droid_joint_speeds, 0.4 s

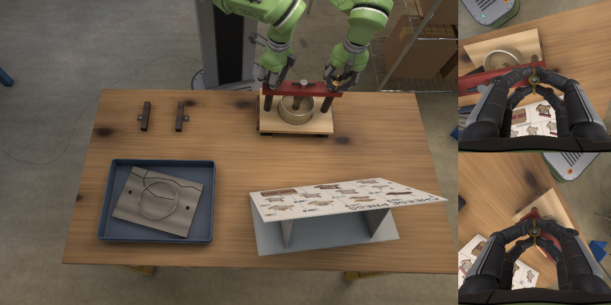R joints -25 6 55 53 117 151 11, 514 5 1020, 0 0 -100, -65 76 0, 0, tips 18 -6 146, 18 7 146, -18 6 146, -18 -7 146. L joints -1 5 63 43 124 143 6, 565 188 1020, 0 0 -100, 48 88 0, 0, tips 18 6 145, 18 -7 146, -18 -7 145, -18 6 146. Torso joints 812. Base. Camera 1066 -238 1790, -41 8 -91, 22 98 -2

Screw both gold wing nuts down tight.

[0.00, 0.09, -0.24, 0.23, -0.18, 0.19, 1.67, 1.00, 0.000, 0.000, 0.000, 0.000, 0.000, 0.000, 0.000, 0.000, 0.000, 0.000, 0.000, 0.000, 0.00, -0.05, 0.18, -0.20, 0.11, -0.15, -1.75, 1.00, 0.000, 0.000, 0.000, 0.000, 0.000, 0.000, 0.000, 0.000, 0.000, 0.000, 0.000, 0.000, 0.001, 0.000, 0.000, 0.000]
